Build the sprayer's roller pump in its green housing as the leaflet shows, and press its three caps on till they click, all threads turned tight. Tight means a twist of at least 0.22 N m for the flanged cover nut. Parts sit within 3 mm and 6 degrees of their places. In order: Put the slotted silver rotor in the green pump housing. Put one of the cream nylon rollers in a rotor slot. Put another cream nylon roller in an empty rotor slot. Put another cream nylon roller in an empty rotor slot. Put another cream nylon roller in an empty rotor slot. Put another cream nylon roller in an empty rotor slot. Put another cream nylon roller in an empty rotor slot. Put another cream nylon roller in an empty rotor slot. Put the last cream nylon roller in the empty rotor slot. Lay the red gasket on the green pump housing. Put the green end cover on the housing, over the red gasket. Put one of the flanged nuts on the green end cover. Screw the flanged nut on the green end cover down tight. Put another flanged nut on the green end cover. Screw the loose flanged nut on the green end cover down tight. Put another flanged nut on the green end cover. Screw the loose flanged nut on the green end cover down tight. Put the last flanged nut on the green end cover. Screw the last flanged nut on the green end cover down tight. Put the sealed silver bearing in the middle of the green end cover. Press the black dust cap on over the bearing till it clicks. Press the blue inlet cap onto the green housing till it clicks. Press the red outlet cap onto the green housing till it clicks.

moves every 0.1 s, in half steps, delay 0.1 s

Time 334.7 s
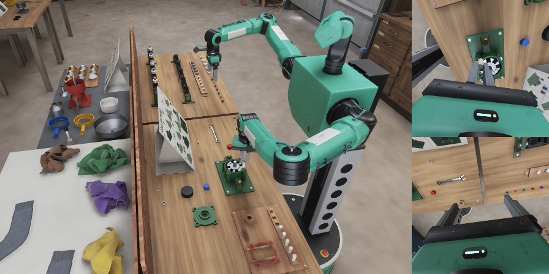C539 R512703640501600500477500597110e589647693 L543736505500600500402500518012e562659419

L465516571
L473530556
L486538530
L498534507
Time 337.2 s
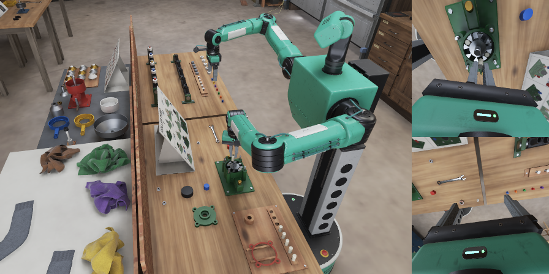C539 R512703640501600500477500597110e589647693 L535746520501600500402501518012e553666432

L502528499
L503532500
L504528499
L503516497
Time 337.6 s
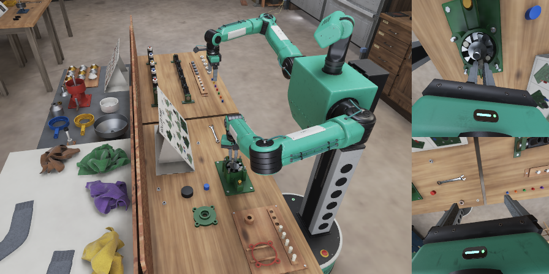C539 R512703640501600500477500597110e589647693 L535753520503600499402503518012e553670433

hold
hold
hold
L502498499500500500510
L502498499500500500509
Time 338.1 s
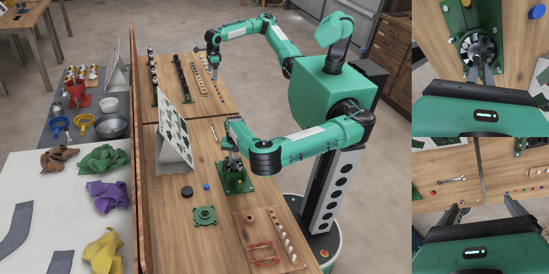C539 R512703640501600500477500597110e589647693 L535754520503600499402503518012e553670433

hold
hold
hold
hold
L502476499
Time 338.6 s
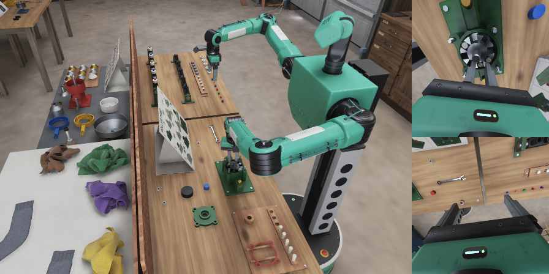C539 R512703640501600500477500597110e589647693 L535754520503600499402503518021e553670433

L505454493
L517450468
L533458439501500502500
L542476419
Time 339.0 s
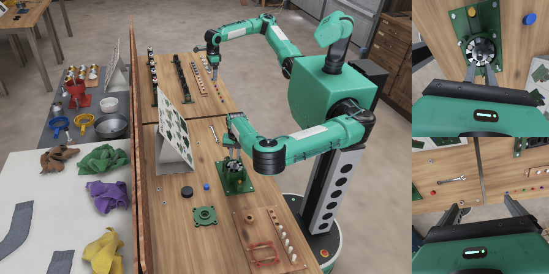C539 R512703640501600500477500597110e589647693 L538744513502600500402502518021e557664425

L547492406e557486419
L550500404e565486418
L550504404
L549510405498500501500
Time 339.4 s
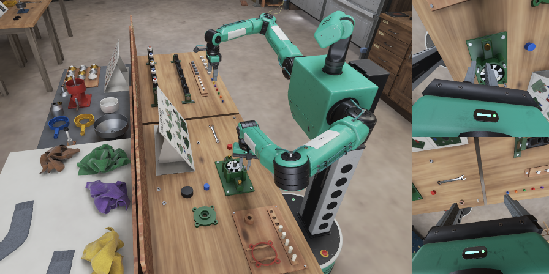C539 R512703640501600500477500597110e589647693 L550744490501600500402501518021e572662406

L549518405
L549520405
L549522405e599506434
L549522405e603508443
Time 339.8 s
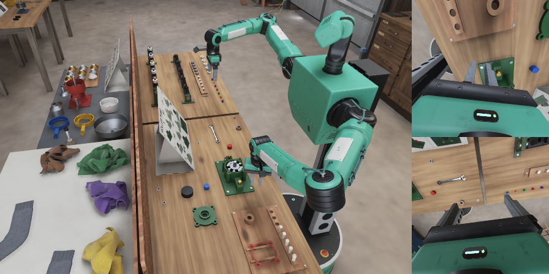C539 R512703640501600500477500597110e589647693 L559749471501600500402501518021e594664390

L547522406e610512448
L549522405500500500500e620508453
L549522405
L549522408498500501500
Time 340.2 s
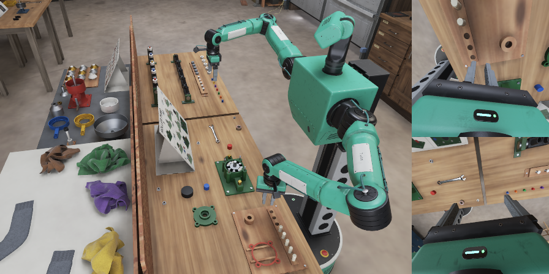C539 R512703640501600500477500597110e589647693 L570754450501600501402500518021e621667379

L547524412498500501500
L537520428
L526516447
L515508472
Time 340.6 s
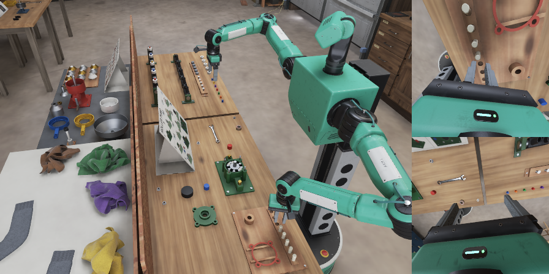C539 R512703640501600500477500597110e588647693 L578759434500600500402500518021e643670377

L505502491
hold
hold
hold
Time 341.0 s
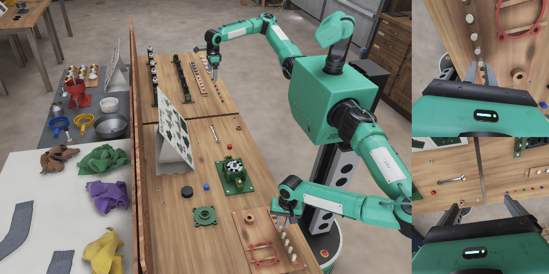C539 R512703640501600500477500597110e588647693 L578759433500600500402500518021e645670377

hold
L501498502
L500498503
hold
L501500502
L503500500
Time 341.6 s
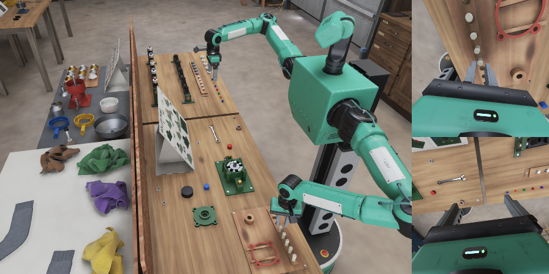C539 R512703640501600500477500597110e588647693 L578759433500600500402500518021e644670377

hold
hold
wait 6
L503506500
L503514500
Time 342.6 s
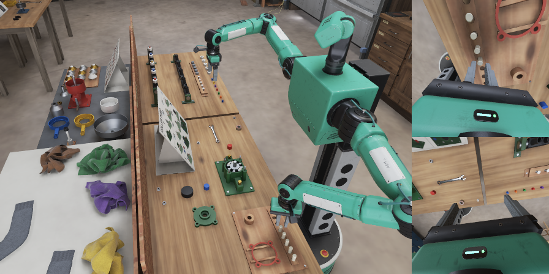C539 R512703640501600500477500597110e588647693 L578760433500600500402500518021e644670377

L502518499
L503518500
L503512500
hold
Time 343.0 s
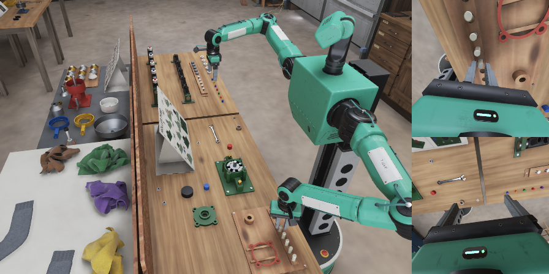C539 R512703640501600500477500597110e588647693 L578763433500600500402500518021e642671377

hold
hold
L501498502500500500479
hold
hold
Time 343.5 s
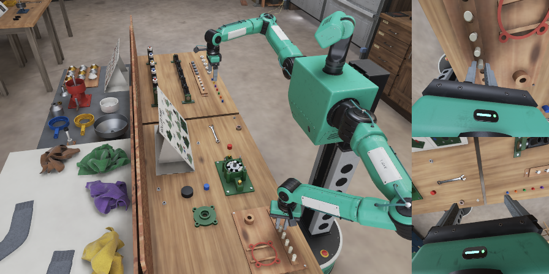C539 R512703640501600500477500597110e588647693 L578763433500600500402500518013e642671377

L502500499
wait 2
L502482499
L500464503
L486456530
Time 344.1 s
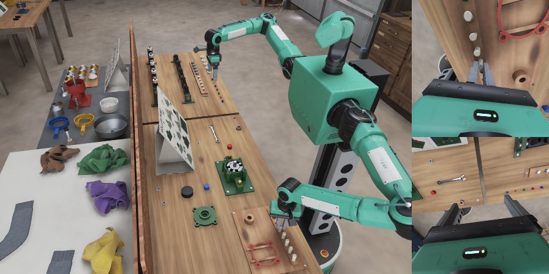C539 R512703640501600500477500597110e588647693 L578761433500600500402500518012e643670377

L470458558
L459464576500500500500
L455468584
L455468587
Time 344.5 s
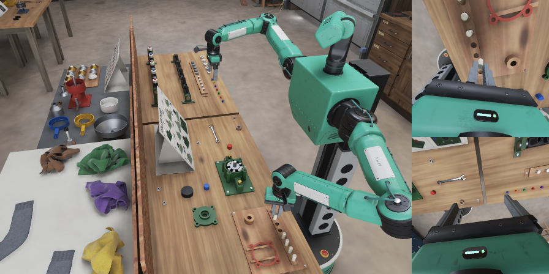C539 R512703640501600500477500597110e588647693 L571752446500600500402500518012e623668379

L456468585
L456470585
L455470587e389480548
L455470584
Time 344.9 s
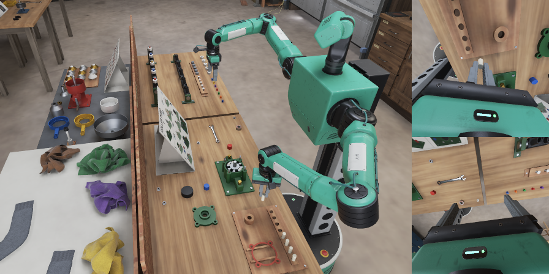C539 R512703640501600500477500597110e588647693 L560746466500600500402500518012e598665388

L455470584
L455470584
L455472584
L455478587e419486572
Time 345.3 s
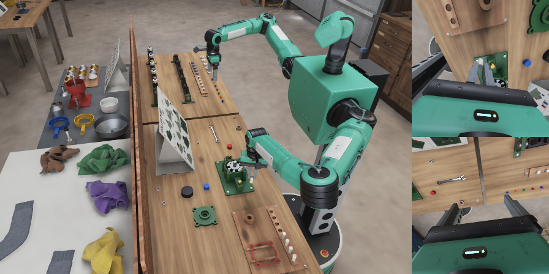C539 R512703640501600500477500597110e589647693 L549739485500600500402500518012e577662402

L455486584e426490574
L462508573e440506565
L470530558
L486538530
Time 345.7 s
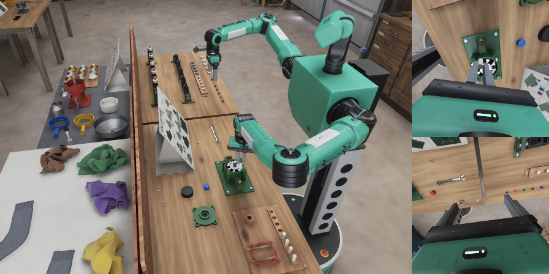C539 R512703640501600500477500597110e589647693 L540739503501600499402501518012e563663417

L498534507
L503520497
hold
hold
